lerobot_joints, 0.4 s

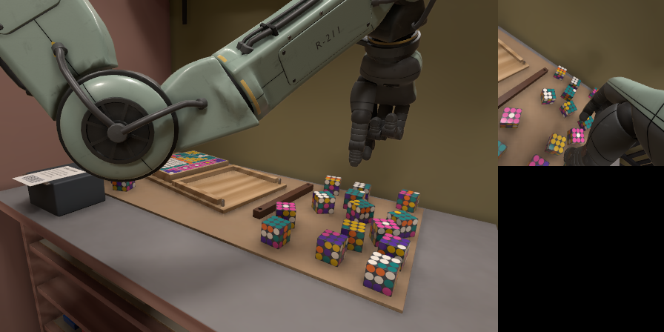R joints 59 26 101 23 -102 -29, 447 -442 185, -5 8 -100, 94 -33 -8, 34, tips 20 20 149, 19 92 150, 8 53 90, -13 48 80. Torso joints 702. Base. Camera -70 -377 296, 93 23 -28, 25 -97 4
{"j1.pos": 59.5, "j2.pos": 25.8, "j3.pos": 101.2, "j4.pos": 22.9, "j5.pos": -101.6, "j6.pos": -29.3, "grip.pos": 29, "thumb_x.pos": 19.6, "thumb_y.pos": 19.7, "thumb_z.pos": 148.8, "index_x.pos": 19.5, "index_y.pos": 92.5, "index_z.pos": 150.2, "middle_x.pos": 7.7, "middle_y.pos": 52.6, "middle_z.pos": 89.8, "ring_x.pos": -13.5, "ring_y.pos": 48.2, "ring_z.pos": 80.0, "t1.pos": 701.9, "forward.pos": 0.0, "left.pos": 0.0, "turn_left.pos": 0.0}

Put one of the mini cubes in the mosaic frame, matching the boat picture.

{"j1.pos": 64.7, "j2.pos": 23.0, "j3.pos": 104.7, "j4.pos": 20.1, "j5.pos": -96.2, "j6.pos": -26.5, "grip.pos": 29, "thumb_x.pos": 19.7, "thumb_y.pos": 19.6, "thumb_z.pos": 148.8, "index_x.pos": 19.4, "index_y.pos": 92.6, "index_z.pos": 150.2, "middle_x.pos": 7.7, "middle_y.pos": 52.7, "middle_z.pos": 89.9, "ring_x.pos": -13.5, "ring_y.pos": 48.5, "ring_z.pos": 80.3, "t1.pos": 701.9, "forward.pos": 0.0, "left.pos": 0.0, "turn_left.pos": 0.0}
